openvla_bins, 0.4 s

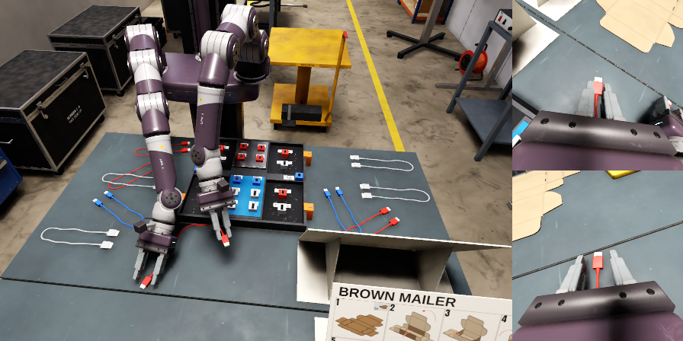R -300 294 878, -23 95 -19, -96 -19 20, 44. L -89 174 875, 22 98 1, -95 21 -24, 17. Base. Camera 837, 0 -72 -69

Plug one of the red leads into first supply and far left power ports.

129 128 128 128 128 128 11 128 128 128 128 128 128 0 128 128 128
